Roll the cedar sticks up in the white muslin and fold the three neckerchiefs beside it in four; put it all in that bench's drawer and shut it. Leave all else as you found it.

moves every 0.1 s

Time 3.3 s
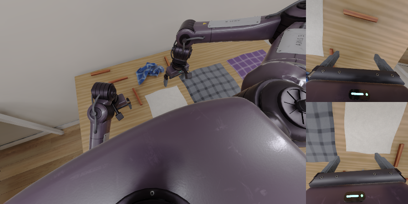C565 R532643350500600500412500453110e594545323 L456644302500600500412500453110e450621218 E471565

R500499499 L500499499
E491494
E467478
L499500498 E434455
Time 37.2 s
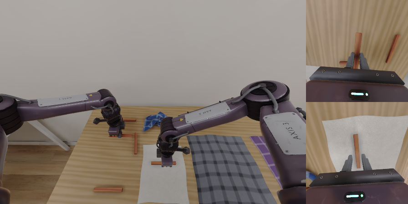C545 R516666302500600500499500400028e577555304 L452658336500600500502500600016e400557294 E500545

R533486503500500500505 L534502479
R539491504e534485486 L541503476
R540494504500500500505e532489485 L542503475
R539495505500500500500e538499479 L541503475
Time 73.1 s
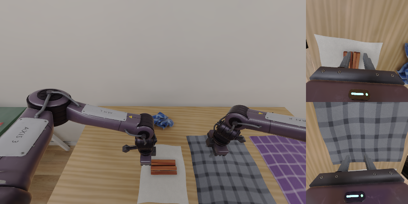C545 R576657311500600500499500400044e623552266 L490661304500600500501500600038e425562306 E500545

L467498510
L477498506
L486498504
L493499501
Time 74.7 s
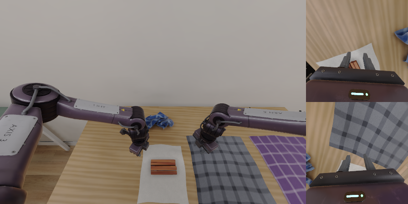C545 R563660316500600500549500413037e615552278 L484663314500600500551500586035e420556305 E500545

R484503504500482500500e486499517 L502502507500517500500
R484502505500482500500e485498517 L502502508501517500500
R483502505500482500500e485498516 L503502508501518500500
R483503504500482500497e485501515 L502502507500518500500
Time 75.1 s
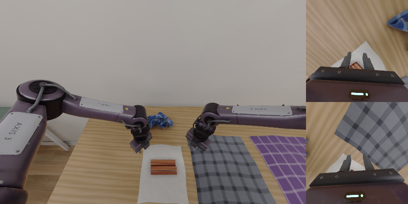C545 R556662318500600499571500430034e609551285 L486664318500600500572500569035e424554306 E500545

R483502505501482500500e484501515 L502501508500518499500
R483502505501483500500e483500515 L502501508500518500497
R484503505500483500500 L502502508500517500500
R484504504500482500500 L503503508500517500500
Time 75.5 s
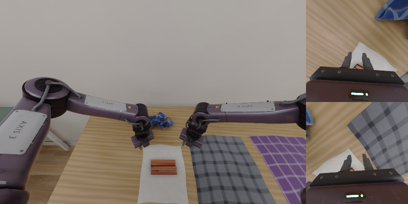C545 R549664321500600500588500452034e603551291 L487666322500600500588500547032e428553307 E500545

R484505504500482500500 L503504508500517500500
R484507505500483500497 L504505507500518500500
R484510506500483500497 L504507506500518499500
R485512506500482500497 L504510506501517499500
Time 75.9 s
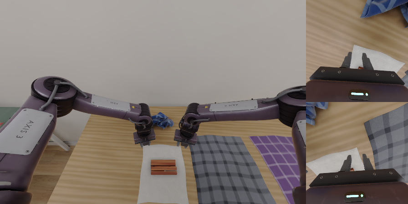C545 R543667323500600500597500474034e595553296 L489668325500600500597500524032e432553307 E500545

R486512506501483500500e485511508 L505511505501516500500
R487511506501485501500e488514506 L505509504500515500500
R491508504500489500497e491512504 L503506503500511500500
R494504501500494500497e493509503 L502504502500507500500
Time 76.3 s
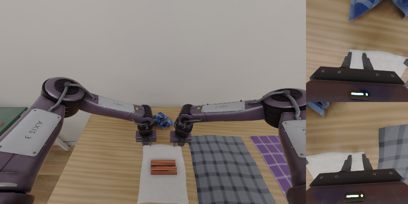C545 R538672326500600500600500498031e590557299 L491672327500600500600500501032e437554308 E500545

Re497506501
R499500500
hold
hold
R500499499500499500500
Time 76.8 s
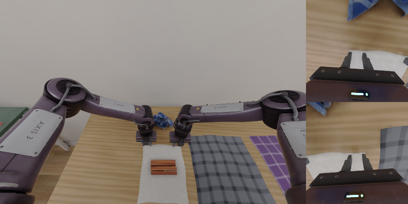C545 R537673327500600500600500499031e590559299 L491673328500600500600500499032e438555308 E500545

hold
hold
hold
R499503499 L499503499
R500507499 L498508499
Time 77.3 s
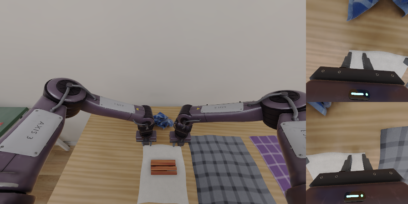C545 R537674327500600500600500499031e590559299 L491674328500600500600500499032e438555308 E500545

R500509499 L499509499
R500508499 L499508499
R500506499 L499506500
R500504499 L499504499
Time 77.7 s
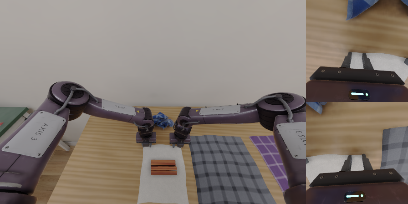C545 R537677327500600500600500499031e589561299 L491677328500600500600500499032e439558308 E500545

R499503498 L499503498
R499502498 L499502499
Le500506500
hold
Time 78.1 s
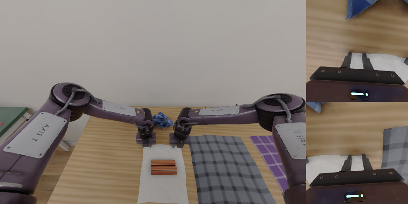C545 R537678327500600500600500500031e589562299 L491678328500600500600500499032e438559308 E500545

hold
hold
R498501499500500500496 L500500499501500500495
L501500499
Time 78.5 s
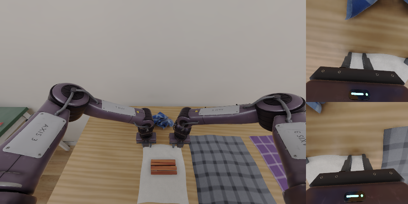C545 R537678327500600500600500500031e589562299 L491678328500600500600500499032e438559308 E500545

R497501499500500500495 L502501499500500500500
R497501499 L502501499
R497501499 L502501499
R497501499500501500495 L502501499
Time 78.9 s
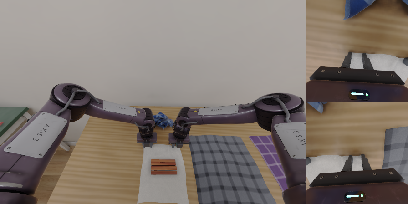C545 R536678327500600500600500500026e588562300 L492678328500600500600500499032e439559308 E500545

R497501499 L502501499
R498501499500500500495 L502501499
R497501499 L502501499500500500495
R497501499500500500495 L502501499
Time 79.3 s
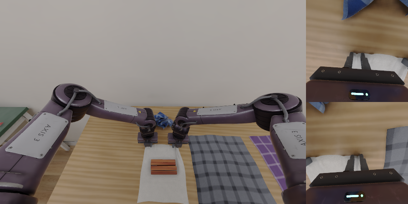C545 R535678327500600500600500499012e587562300 L493678328500600500600500499022e440560308 E500545

R497501499 L502501498500500500495
R498501499500500500497 L502501498
L501501498500500500495
R499501498500500500497
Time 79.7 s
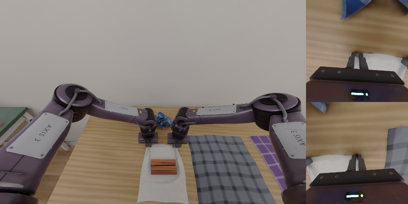C545 R534678327500600500600500499002e587562300 L494678328500600500600500499013e441560308 E500545

L500501499500500500497
hold
R500501499 L499501499500500500497
R500501499500500500497
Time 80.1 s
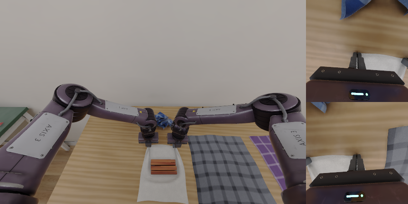C545 R534678327500600500600500499002e587562300 L494678328500600500600500499003e441560308 E500545

L499501499500500500497
hold
R500501499500500500505
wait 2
L499501498500500500505
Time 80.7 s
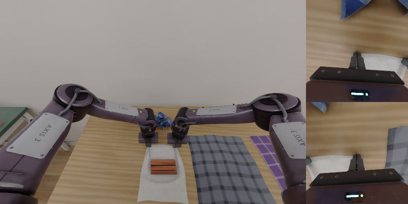C545 R534678327500600500600500499002e587562300 L494678328500600500600500499002e441560308 E500545

hold
hold
hold
hold
hold
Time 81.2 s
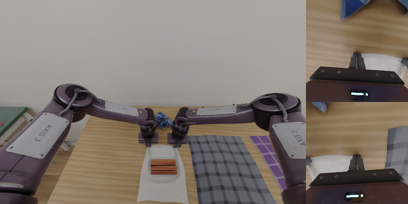C545 R534678327500600500600500499002e587562300 L494678328500600500600500499002e441560308 E500545

R500495498502500500500 L499495498502500500500
R500489497504500500500 L499489497504500500500e493497500
R499484496507500500500 L499484495506500500500e486498499
R499483494509500499500 L499482493508500500500
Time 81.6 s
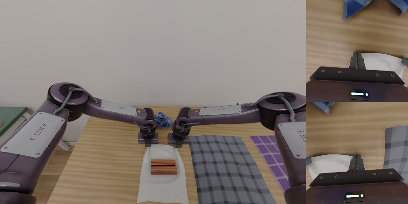C545 R534674325499600506600501499002e590560298 L494674327500600506600500499002e437558307 E500545

R500484493509500499500 L499484492510500500500
R500486491509500500500 L499486492510500500500
R500487491510500500500e507493496 L500488491509500500500
R499488491509500500500e506493498 L500489491509500500500
